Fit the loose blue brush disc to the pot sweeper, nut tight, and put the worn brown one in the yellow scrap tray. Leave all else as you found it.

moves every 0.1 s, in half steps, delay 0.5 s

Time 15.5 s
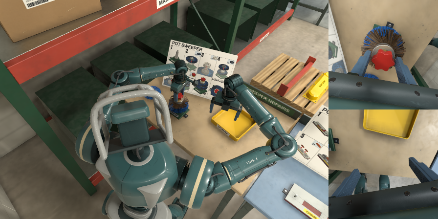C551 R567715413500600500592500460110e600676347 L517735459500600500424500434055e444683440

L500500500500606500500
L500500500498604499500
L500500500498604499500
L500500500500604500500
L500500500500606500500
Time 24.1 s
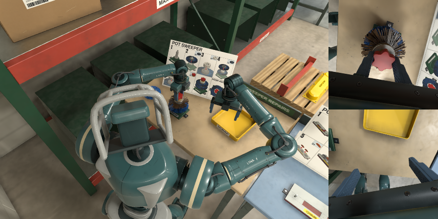C551 R567715413500600500592500460110e600676347 L517735459500600500548500587042e444686440

L500500500502394501500
L501500498501396503500
L501500498501396503500e504490498
L501500498501394503500
L501500498501394503500
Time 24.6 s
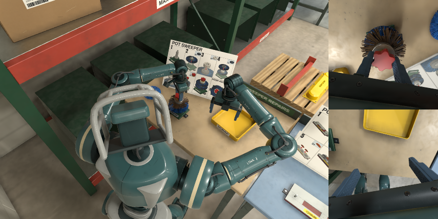C551 R567715413500600500592500460110e600676347 L517735459501600500454500589042e444685440

L501500498501394503500
L501500498501394503500
L501500498499396502500
L501500498499396502500
L501500498499394502500
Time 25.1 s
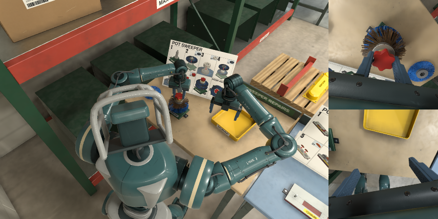C551 R567715413500600500592500460110e600676347 L517735459501600500401501511042e444684440

L501498498499396502500
L503498499499414502500
L503498499499438502500
L503498499499466502500
hold
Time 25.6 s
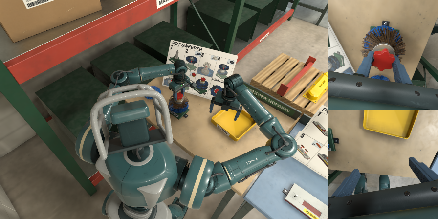C551 R567714413500600500592500460110e600676347 L517735459501600501435501424042e443683440

hold
L500500500500500500500
hold
hold
hold
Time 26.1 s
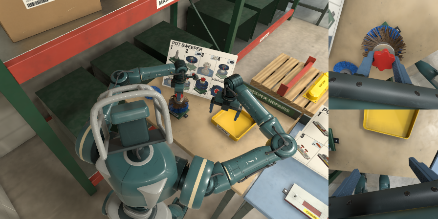C551 R567714413500600500592500460110e600676347 L517735459500600501489500401042e444683440

L503500499500504500514
L503500499498514499513
L501500498498540499500
L500500500500566500500
L500500500500588500500
L500500500500600500500
L500500500500604500500
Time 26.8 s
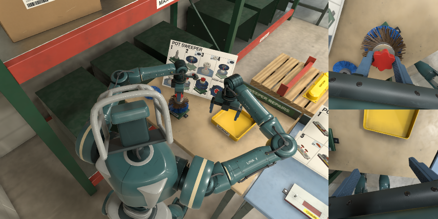C551 R567715413500600500592500460110e600676347 L517735459500600500484500401053e444683440

L500500500500604500500
L500500500500606500500
L500500500500606500500
L500500500500606500500
L500500500500604500500
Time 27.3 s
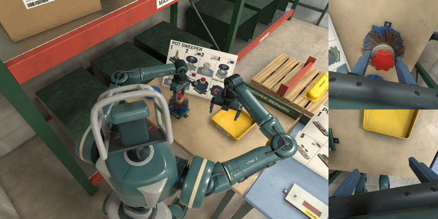C551 R567715413500600500592500460110e600676347 L517735459500600500418500443055e444684440

L500500500498604499500
L500500500498606499500
L500500500500604500500
L500500500500604500500
L500500500500606500500
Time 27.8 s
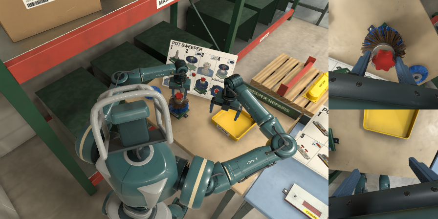C551 R567715413500600500592500460110e600676347 L517735459500600500407500536055e444684440

L499500502500606500500
L500500500498606499500
L500500500498604499500
L500500500500604500500
L500500500500602500500
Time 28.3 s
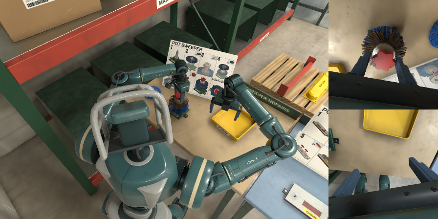C551 R567715413500600500592500460110e600676347 L517735459500600500478500598055e444685440

L500500500498590499500
L500500500498570499500
L500500500500546500500
L500500500500528500478
L500500500500514500500
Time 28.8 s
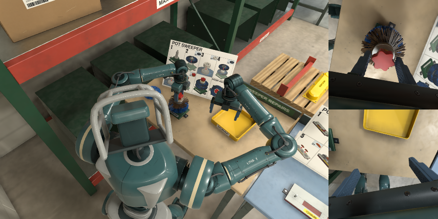C551 R567715413500600500592500460110e600676347 L517735459500600500568500573055e444686440

hold
L500500500500490500500
L500500500500472500500
L500500500500446500500
L500500500500422500500
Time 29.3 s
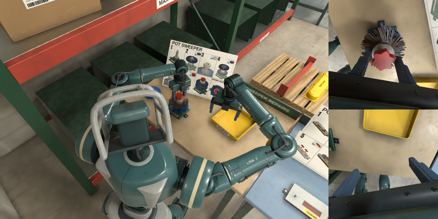C551 R567715413500600500592500460110e600676347 L517735459500600500592500540055e444686440

L500500500502406501500
L500500500502398501500
L500500500500396500500
L500500500500396500500
L500500500502394501500
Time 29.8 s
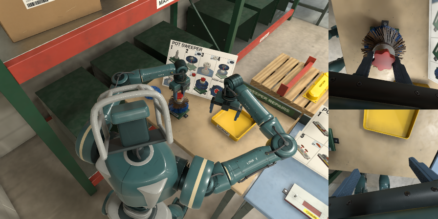C551 R567715413500600500592500460110e600676347 L517735459500600500571500571043e444686440

L500500500502394501500
L501500498502394501500
L499500497502394501500
L499500497502394501500
L499500497501396503500
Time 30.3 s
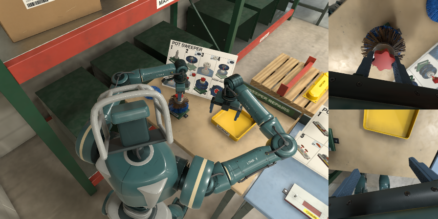C551 R567715413500600500592500460110e600676347 L517735459500600500482500598043e444685440

L501500498499396502500
L501500498499394502500e501492498
L501500498501394503500
L501500498501394503500
L501500498499396502500
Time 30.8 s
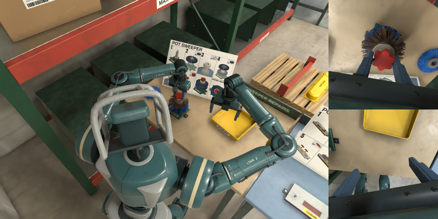C551 R567715413500600500592500460110e600676347 L517734459501600500408500540043e444685440

L502500497500396500500
L502500497500394500500
L502500497500398500500
L504500498500416500500
L503500499500436500500
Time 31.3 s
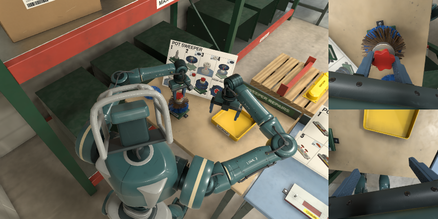C551 R567715413500600500592500460110e600676347 L517734459500600500416500446043e444684440

L503500499500464500500
hold
hold
L503500499500504500514
L503500499500514500512
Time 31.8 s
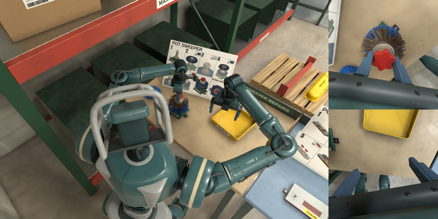C551 R567714413500600500592500460110e600676347 L517734459500600500483500401043e444683440

L501500498498540499500
L500500500498568499500
L499500502500590500500
L500500500500602500500
L500500500500606500500
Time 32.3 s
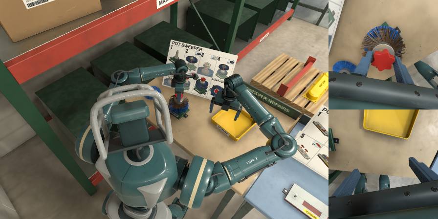C551 R567715413500600500592500460110e600676347 L517734459500600500485500401055e444683440

L500500500500606500500
L500500500500606500500
L500500500500606500500
L500500500498608499500
L500500500498608499500
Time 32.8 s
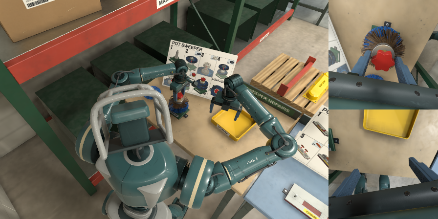C551 R567715413500600500592500460110e600676347 L517734459500600500417500444055e444684440

L500500500500608500500
L500500500501606498500
L500500500498606499500
L499500502498606499500
L500500500500608500500
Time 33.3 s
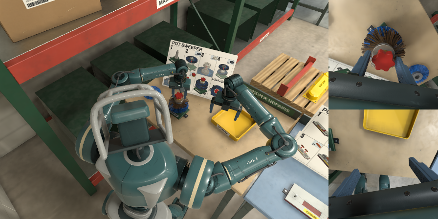C551 R567715413500600500592500460110e600676347 L517734459500600500408500539055e444685440

L500500500500608500500
L500500500500606500500
L500500500498606499500
L500500500498608499500
L500500500500604500500
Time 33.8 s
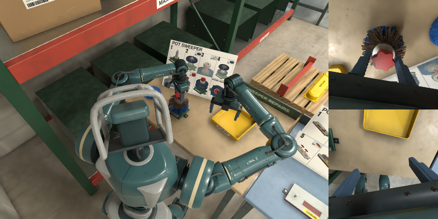C551 R567715413500600500592500460110e600676347 L517734459500600500483500599055e444685440

L500500500500590500500
L500500500500572500500
L500500500500548500500
L500500500500526500478
L500500500498512499500
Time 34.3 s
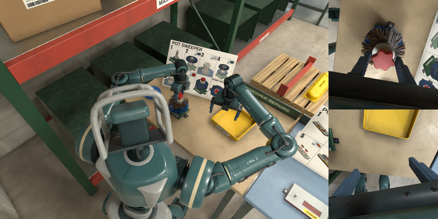C551 R567715413500600500592500460110e600676347 L517734459500600500573500568055e444686440

hold
L500500500500490500500
L500500500502474501500
L500500500500446500500
L500500500502422501500
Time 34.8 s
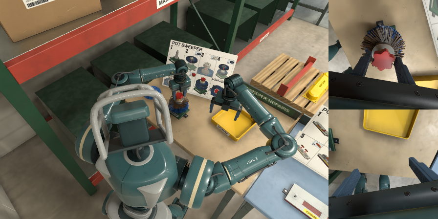C551 R567715413500600500592500460110e600676347 L517734459500600500594500534044e444686440

L500500500502404501500
L500500500502396501500
L500500500502394501500
L500500500502392501500
L500500500501392503500
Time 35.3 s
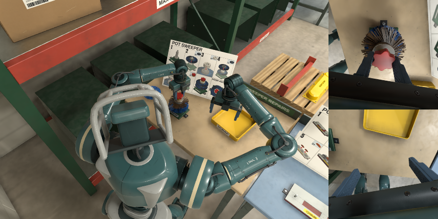C551 R567715413500600500592500460110e600676347 L517734459500600500575500566042e444686440

L498500499501392503500
L498500499501394503500
L499500497501394503500
L499500497501392503500e499488497
L499500497501392503500
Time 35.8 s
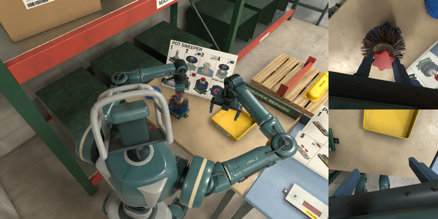C551 R567715413500600500592500460110e600676347 L517734459501600500487500599042e444686440

L499500497499392502500
L499500497499392502500
L501500496499394502500
L502500497499394502500
L502500497499392502500
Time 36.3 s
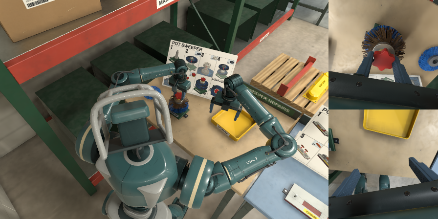C551 R567715413500600500592500460110e600676347 L517734459501600500409501542042e444684440

L502500497499392502500
L502500497499394502500
L502500497499396502500
L504500498499414502500
L504500498497436501500
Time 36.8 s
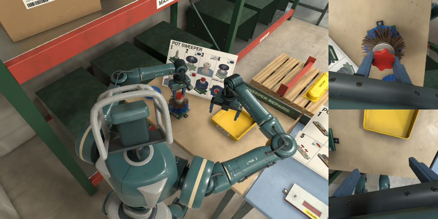C551 R567714413500600500592500460110e600676347 L517734459501600501416501446042e443683440

L504500498497466501500
hold
hold
L500500500500500500500
hold
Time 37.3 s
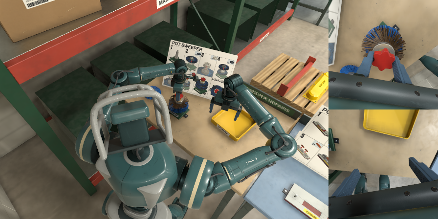C551 R567714413500600500592500460110e600676347 L516734459500600501483501401042e444682440

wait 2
L503500499500504500514
L504500498497514501513
L504500498497540501500
L500500500500568500500
L499500502501590498500
L499500502500604500500
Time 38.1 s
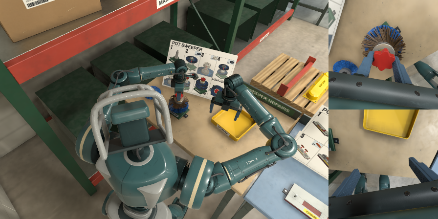C551 R567715413500600500592500460110e600676347 L516734459500600501488501401042e443682440

L500500500500610500500
L501500498500612500500
L500500500500612500500
L500500500500612500500
L500500500498610499500
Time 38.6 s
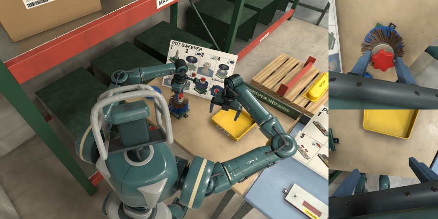C551 R567715413500600500592500460110e600676347 L517734459500600500437500422055e444683440

L500500500498610499500
L499500502500612500500
L500500500500612500500
L501500498500612500500
L500500500500612500500
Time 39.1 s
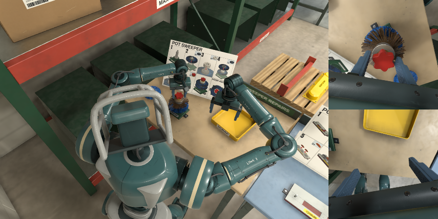C551 R567715413500600500592500460110e600676347 L517734459500600500401500515055e444684440

L499500502498612499500
L500500500498610499500
L500500500500610500500
L500500500500612500500
L500500500498612499500
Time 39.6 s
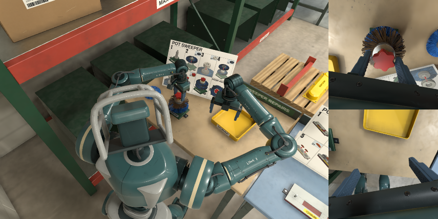C551 R567715413500600500592500460110e600676347 L517734459500600500463500593055e444685440

L500500500498612499500
L500500500500612500500
L500500500500612500500
L500500500498612499500
L500502500498608499500
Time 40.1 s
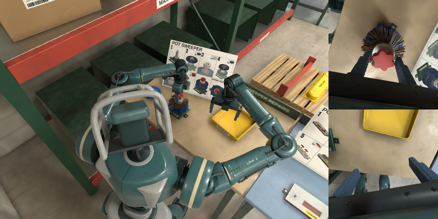C551 R567715413500600500592500460110e600676347 L517734459500600500561500579055e444685440

L500502500500592500500
L500500500500572500500
L500498500500548500500
L500500500500526500478
L500500500500512500500
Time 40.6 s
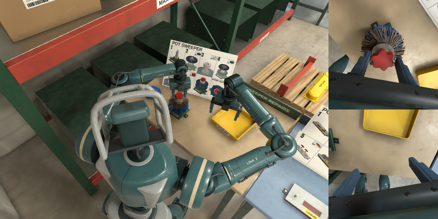C551 R567715413500600500592500460110e600676347 L517734459500600500599500487055e444686440

hold
L500500500500490500500
L501500498500474500500
L501500498500446500500
L501500498500422500500
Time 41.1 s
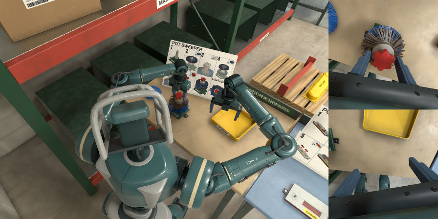C551 R567715413500600500592500460110e600676347 L517734459500600500581500441050e444686440

L501500498500404500500
L501500498502394501500
L501500498502388501500
L501500498502388501500
L501500498502388501500
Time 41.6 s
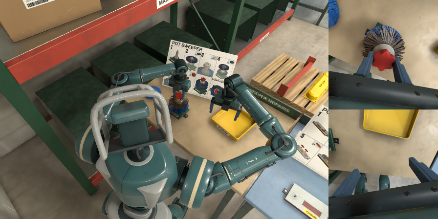C551 R567715413500600500592500460110e600676347 L517734459500600500594500466042e444686440

L501500498501388503500
L501500498501388503500
L501500498500388500500
L501500498500388500500
L501500498499388502500
